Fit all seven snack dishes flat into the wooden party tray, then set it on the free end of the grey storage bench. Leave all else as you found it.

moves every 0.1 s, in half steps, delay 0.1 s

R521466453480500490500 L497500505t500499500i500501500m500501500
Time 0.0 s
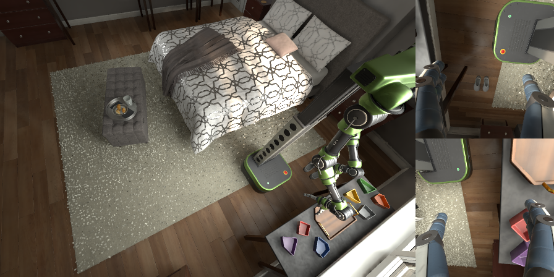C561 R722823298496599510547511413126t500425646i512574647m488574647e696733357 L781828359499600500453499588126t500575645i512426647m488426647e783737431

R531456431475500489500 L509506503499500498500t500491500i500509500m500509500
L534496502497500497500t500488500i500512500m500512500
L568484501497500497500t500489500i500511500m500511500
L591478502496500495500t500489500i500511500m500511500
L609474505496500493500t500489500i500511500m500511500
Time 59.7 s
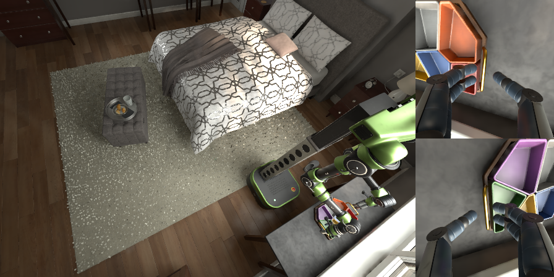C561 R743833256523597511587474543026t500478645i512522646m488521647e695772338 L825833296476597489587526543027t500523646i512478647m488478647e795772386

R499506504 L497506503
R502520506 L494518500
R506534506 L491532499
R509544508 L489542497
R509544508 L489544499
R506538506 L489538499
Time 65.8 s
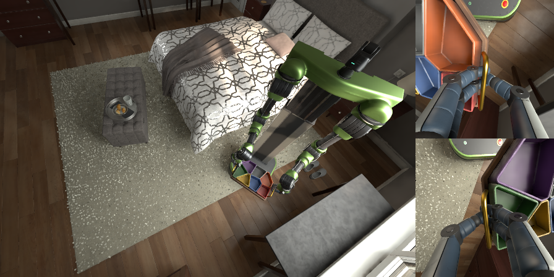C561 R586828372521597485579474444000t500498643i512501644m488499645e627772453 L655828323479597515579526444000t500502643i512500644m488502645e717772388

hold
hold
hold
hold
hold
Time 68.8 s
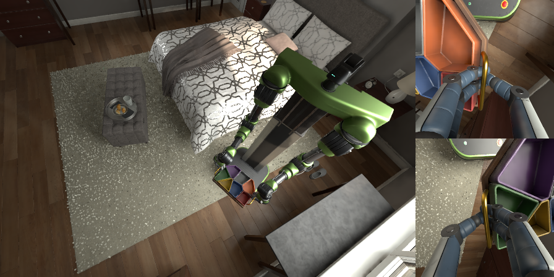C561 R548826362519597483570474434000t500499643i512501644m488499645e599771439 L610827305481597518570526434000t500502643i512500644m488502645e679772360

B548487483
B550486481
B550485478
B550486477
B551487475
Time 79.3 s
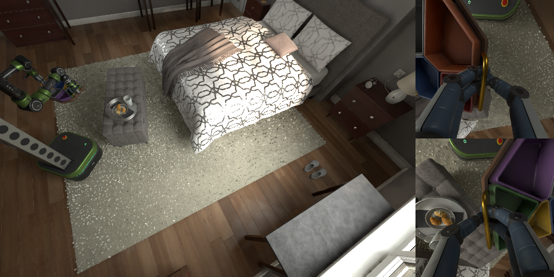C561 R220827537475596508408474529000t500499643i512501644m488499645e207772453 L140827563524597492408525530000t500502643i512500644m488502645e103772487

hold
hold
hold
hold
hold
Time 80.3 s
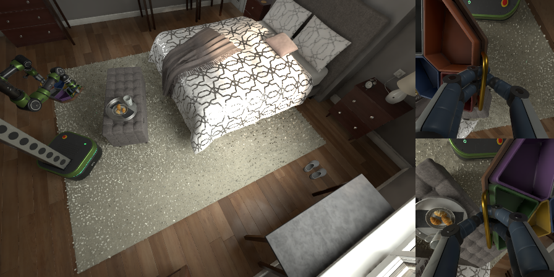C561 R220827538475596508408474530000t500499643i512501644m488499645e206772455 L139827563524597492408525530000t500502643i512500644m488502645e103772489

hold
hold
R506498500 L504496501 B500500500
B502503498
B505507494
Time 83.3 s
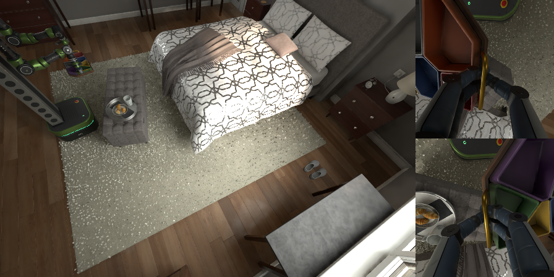C561 R212826607486597521446475580000t500499643i512501644m488499645e150772548 L165827677515597478446526580000t500501643i512500644m488502645e088772639

B541554453
B540553455
B538551458
B536549460
B533545462
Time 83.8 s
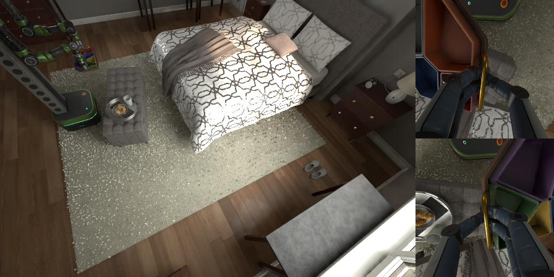C561 R219827625490597524462474589000t500499643i512501644m488499645e147772581 L186827702510597476462526589000t500501643i512500644m488502645e104772683

B531542465
B528539468
B525535471
B522531474
B520527477
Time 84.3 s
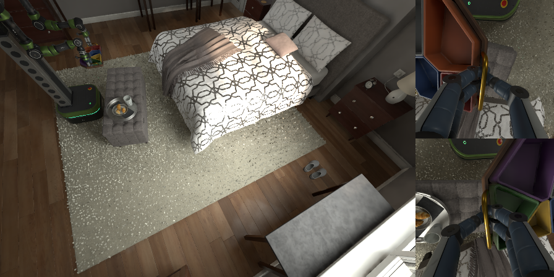C561 R225827635492597525472474592000t500499643i512501644m488499645e147772597 L200827716507597475472526592000t500501643i512500644m488502645e115772703

B517524481
B513519485
B510514488
B507510492
B504506496
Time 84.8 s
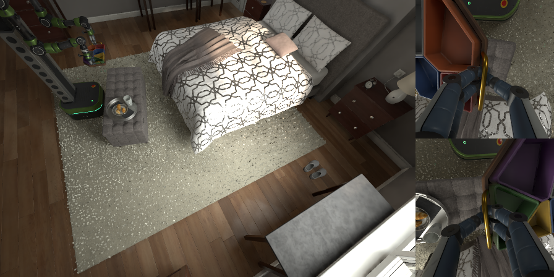C561 R229827641494597525478474594000t500499643i512501644m488499645e149772608 L209827724506597475478526594000t500501643i512500644m488502645e123772716

hold
hold
hold
hold
hold
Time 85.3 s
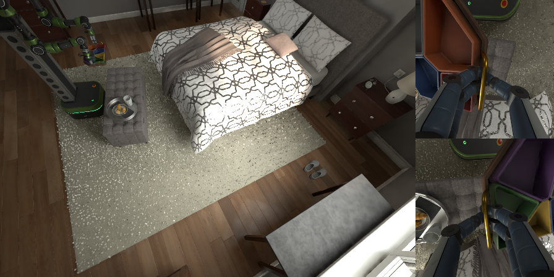C561 R229827642494597525479474594000t500499643i512501644m488499645e149772610 L210826724506597475479526594000t500501643i512500644m488502645e124772717

hold
R497496499
R497502499e503508501 L496502499e502508499
R497512499e503516501 L496510499e502516499
R497522499e503528501 L497522499e503528501
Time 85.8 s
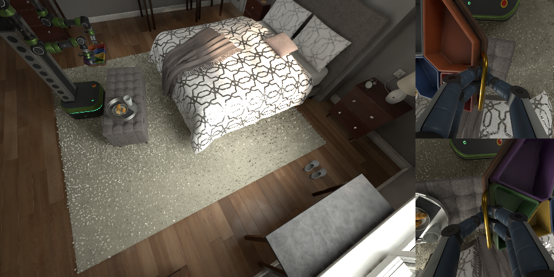C561 R229827642494597525479474594000t500499643i512501644m488499645e149773610 L210827724506597475479526594000t500501643i512500644m488502645e124773717

R497532499e503536501 L500532500e504536501
R497540499e503544501 L500542500e504544501
R497550499e503548501 L498550501e503548501
R500558500e503550501 L498558501e502550499
R500554500e503550501 L498554501e502550499
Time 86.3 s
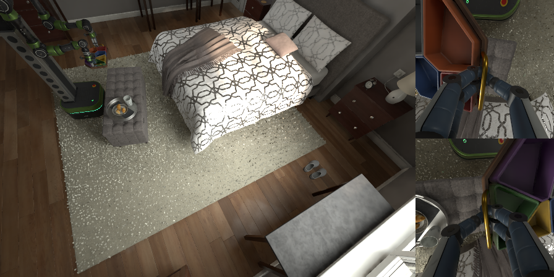C561 R229835642494597525479474594000t500499643i512501644m488499645e149780610 L210835724506597475479526594000t500501643i512500644m488502645e124780717

R500552500e503550501 L498552501e503550501
R497548499e503550501 L498548501e503550501
R497546499e503550501 L498546501e502550499
R497546499e503550501 L498546501e502550499
R497542499e503550501 L498544501e503550501
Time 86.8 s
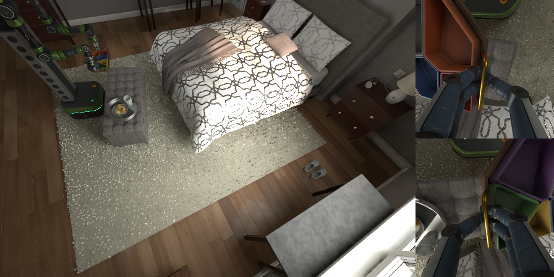C561 R229847642494597525479474594000t500499643i512501644m488499645e149790610 L210847724506597475479526594000t500501643i512500644m488502645e124790717

R497546499e503550501 L498546501e502550499
R499546498e503550501 L498546501e503550501
R499546498e503550501 L497544499e503550501
R499544498e503550501 L497544499e503550501
R500546500e503550501 L498546501e503550501
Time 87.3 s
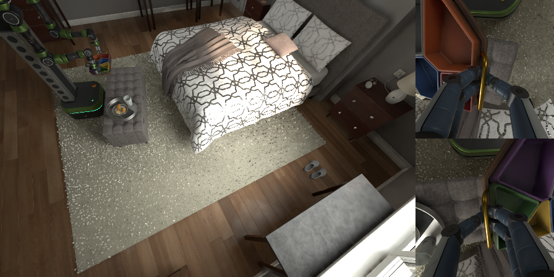C561 R229859642494597525479474594000t500499643i512501644m488499645e149804610 L210859724506597475479526594000t500501643i512500644m488502645e124804717

R498548501e503550501 L498548501e504550501
R498548501e503550501 L498548501e504550501
R497544499e503550501 L500546500e504550501
R499544498e503550501 L500544500e504550501
R499546498e503550501 L500546500e503550501
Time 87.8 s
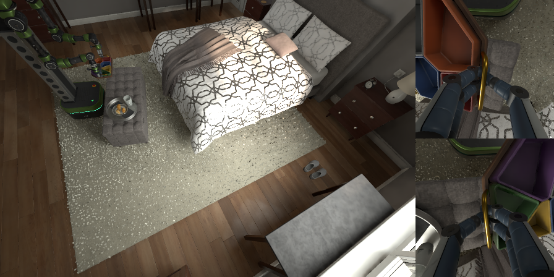C561 R229870642494597525479474594000t500499643i512501644m488499645e149814610 L210870724506597475479526594000t500501643i512500644m488502645e124814717

R500546500e503550501 L498546501e502550499
R498544501e503550501 L498544501e502550499
R498546501e503550501 L498546501e502550499
R497546499e503550501 L498546501e502550499
R499548498e503550501 L498548501e503550501
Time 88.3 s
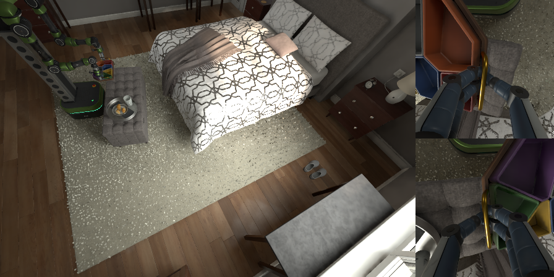C561 R229880642494597525479474594000t500499643i512501644m488499645e149823610 L210879724506597475479526594000t500501643i512500644m488502645e124823717

R499546498e503550501 L500546500e503550501
R499544498e503550501 L500544500e504550501
R499544498e503550501 L500544500e503550501
R500546500e503550501 L498546501e502550499
R500546500e503550501 L498546501e502550499
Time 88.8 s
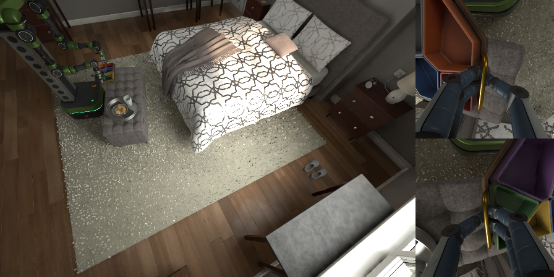C561 R229891642494597525479474594000t500499643i512501644m488499645e149836610 L210891724506597475479526594000t500501643i512500644m488502645e124836717

R500546500e503550501 L498546501e502550499
R499542498e503550501 L498542501e502550499
R497538499e503550501 L498538501e503550501
R497530499e503546501 L498530501e503546501
R497520499e503534501 L500520500e504534501
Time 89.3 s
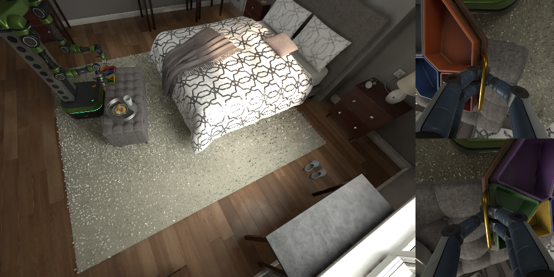C561 R229902642494597525479474594000t500499643i512501644m488499645e149847610 L210902724506597475479526594000t500501643i512500644m488502645e124847717

R500510500 L500510500
hold
R500498500
hold
hold
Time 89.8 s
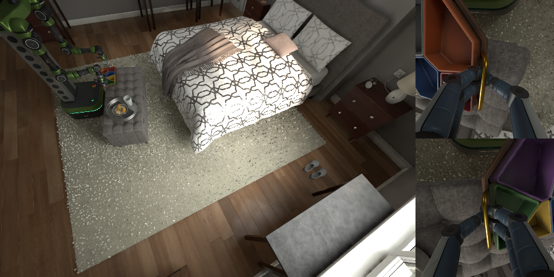C561 R229904642494597525479474594000t500499643i512501644m488499645e149849610 L210904724506597475479526594000t500501643i512500644m488502645e124849717

R517494501 L517494501
R536492501 L537492503
R558490504 L561488506
R571488507500502500500 L574488508500502500500
R580486508 L583486509
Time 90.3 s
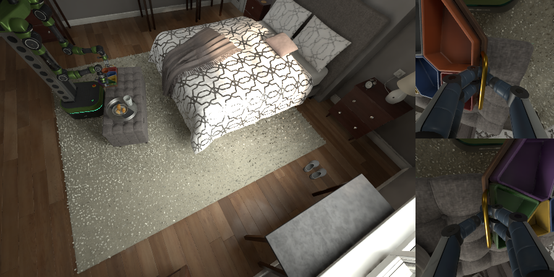C561 R234903642494597525479474594000t500499643i512501644m488499645e154849612 L215903724506597475479526594000t500501643i512500644m488502645e130849718

R586484506 L589486509
R588486507 L591486509
R588486507 L593486508
R588488507499502498500 L591488509
R588490507 L591490509499502498500
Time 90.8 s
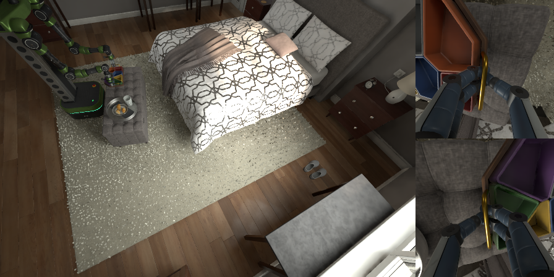C561 R254901644494597525480474594000t500499643i512501644m488499645e174845618 L236901726505597475480526594000t500501643i512500644m488502645e153845719

R587498508 L589498509
R580508506 L585506509
R558526504 L561526506
R535540504 L537540503
R513546502 L513548502502500499500
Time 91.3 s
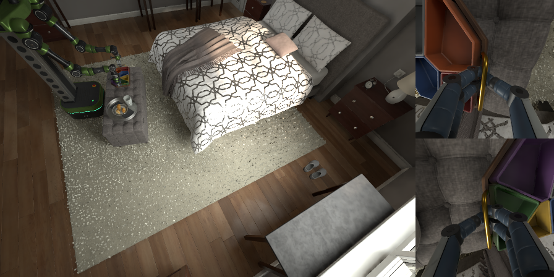C561 R270903645494597525480474595000t500499643i512501644m488499645e187840622 L253903728505596474481526594000t500501643i512500644m488502645e167839720

R503542501 L504542501
R500532500 L500532500
R497524499 L499524498
R499512498
hold
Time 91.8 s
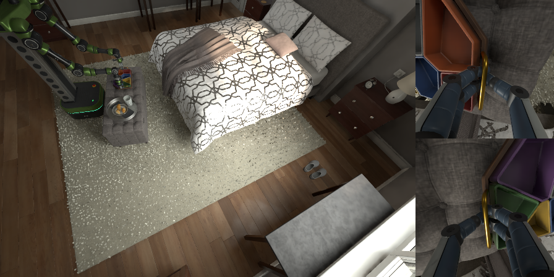C561 R272912645495597525480474595000t500499643i512501644m488499645e191838623 L255912728505597475481526595000t500501643i512500644m488502645e171836720

Ri500481489 L498498501
hold
hold
R498502501 L498502501t500475482
R498510501t500519488i500487493m500486492 L500510500t500482488i500513492m500512491
Rt500504499i500498500m500498499 Lt500496498i500502499m500501498
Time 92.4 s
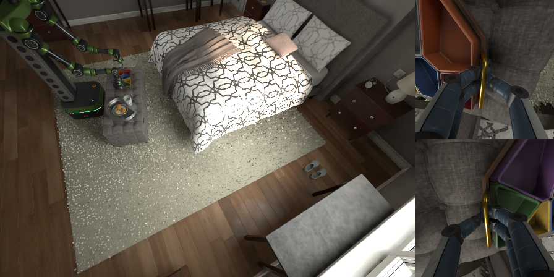C561 R272913645495597525480474595000t500500643i512501644m488499645e191838623 L255913728505597475481526595000t500501642i512500644m488502645e171836720

R500508500t500491502i500508502m500509501 L500508500t500509503i500492502m500490502
Rt500483502i500516502m500517501 Lt500518503i500484502m500483502
Rt500480501i500518501m500519501 Lt500520503i500482502m500480502
Ri500517501m500517501 Lt500515501i500484501m500482501
Ri500515502m500514502 Li500485502m500484501
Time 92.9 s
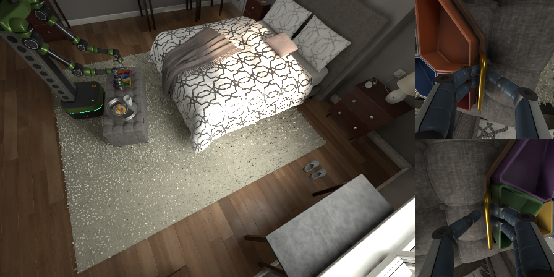C561 R272914645495597525480474595013t500482645i512512645m488512645e191838623 L255914728505597475481526595012t500518646i512489645m488489645e172836720

Ri500514502m500514502 Li500486502m500485502
Ri500514503m500514503 Li500486502m500485502
Ri500514503m500514502 Li500485503m500485503
Ri500514503m500514503 Li500485503m500484503
Ri500515504m500515504 Li500485504m500484504
R496504508i500515504m500515504 L499504492i500484504m500484504
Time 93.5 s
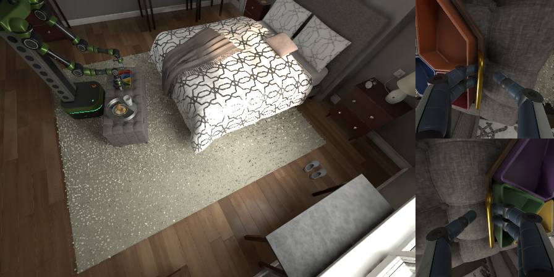C561 R273914644495597525480474595023t500478645i512518644m488518645e191838622 L255913729505597475481526595023t500523645i512482644m488482644e172836721

R496502508i500516504m500516504 Li500484504m500483504
R496502508i500516504 L499502492i500484504m500483504
Rm500516503 Li500483504m500483504
R496502508i500516503m500516503 L499502492m500483504
R496502508i500516503 Li500484503
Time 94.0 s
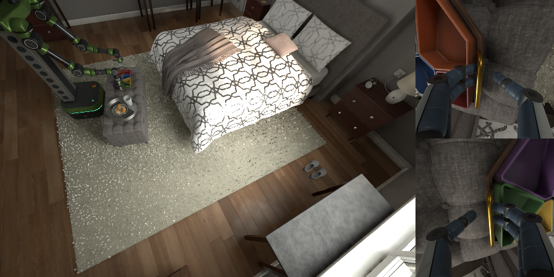C561 R273913644495597525481474595026t500478645i512520646m488520646e191838622 L255913730505597475480526595026t500523645i512480646m488480646e171836721

R498502507 L501502491i500484503m500484503
R498502507m500515503 L501502491m500484503
L501502491
L501502491
R496502508 L499500492
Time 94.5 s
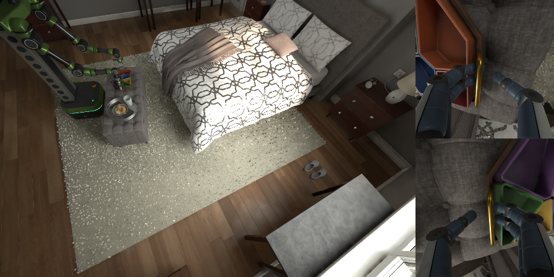C561 R273912643495597525480474595028t500478645i512523647m488523647e191838622 L255912730505597475480525595028t500523645i512478647m488478647e171836721

R497490505m500513502 L500490494
R498476501 L497476499i500486502m500486502
R496454493i500512502 L495456504
R492440482t500494501i500507500m500507500 L485442511t500505500i500493499m500493499
R476426470t500486501i500504498m500505498 L467426515t500513500i500496498m500496498
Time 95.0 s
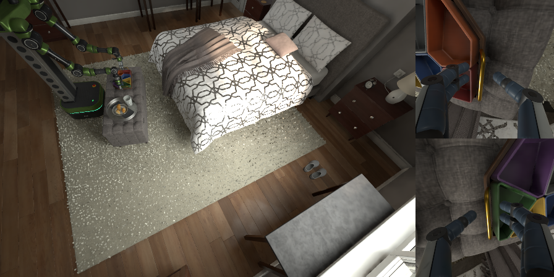C561 R272907643495597525480474595040t500477645i512534649m488534649e190839622 L254907730505597475481526595040t500523645i512465649m488465649e170837721

R457422463t500479501i500509498m500509498 L444422514t500520500i500492498m500492498
R434430458i500507498m500507498 L425428509
R426440459t500491499m500505499 L415440504t500510500i500495499m500495499
R423454462 L416454500
R428464466 L420466498
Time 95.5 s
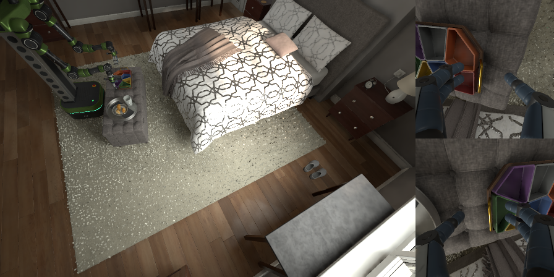C561 R261892635496597525480474595069t500457646i512542647m488543647e179844617 L241892732506597475481526595068t500543645i512457647m488457647e158843721

R436474472 L432474497
R448482477 L442482497
R466490486 L463490497
hold
hold
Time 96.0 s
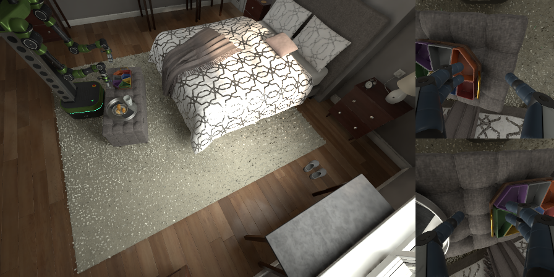C561 R250886630495597525480474595069t500456645i512543646m488543647e167847614 L229887732506597475481526595069t500544645i512457647m488457647e145847720

hold
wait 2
R500500500 L501500502
R501498497
L501500504
L501500502
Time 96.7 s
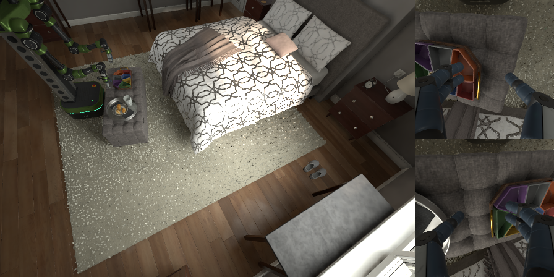C561 R250886630495597525480474595069t500456645i512543646m488543647e167847614 L229886732505597475481526595069t500544645i512457647m488457647e145847720

R500502500
hold
hold
hold
hold
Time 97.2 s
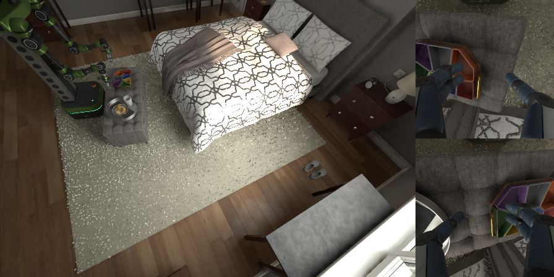C561 R250886630495597525480474595069t500456645i512543646m488543647e167847614 L229886732505597475481526595069t500544645i512457647m488457647e145847720

hold
hold
hold
hold
hold
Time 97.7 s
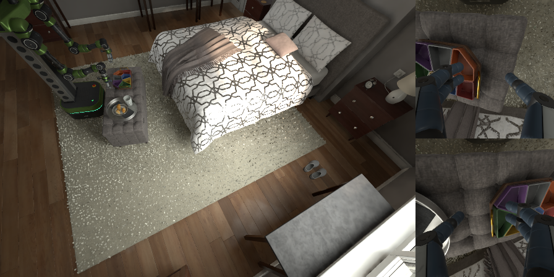C561 R250886630495597525480474595069t500456645i512543646m488543647e167847614 L229886732505597475481526595069t500544645i512457647m488457647e145847720

done
